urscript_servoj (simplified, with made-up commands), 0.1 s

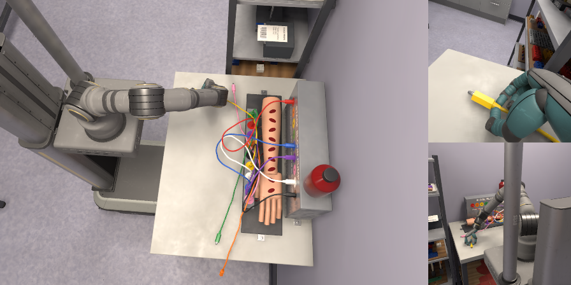R joints 19 55 39 101 12 42 -67, 379 204 818, -47 1 -88, 21 97 -10, 0, tips 15 30 91, 16 47 91, 5 37 62. Torso joints 553. Base. Camera 489 -413 1901, -3 35 -94, 100 8 -1
servoj([0.3250, 0.9577, 0.6793, 1.7694, 0.2021, 0.7344, -1.1749])
rq_move(255)
set_thumb([0.015, 0.030, 0.091])
set_index([0.016, 0.047, 0.091])
set_middle([0.005, 0.037, 0.062])
set_torso([0.553])
set_base([0.000, 0.000, 0.0000])

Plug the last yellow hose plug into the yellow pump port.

servoj([0.3236, 0.9612, 0.6756, 1.7699, 0.2000, 0.7322, -1.1747])
rq_move(254)
set_thumb([0.016, 0.039, 0.086])
set_index([0.017, 0.039, 0.087])
set_middle([0.005, 0.037, 0.060])
set_base([0.000, 0.000, -0.0001])
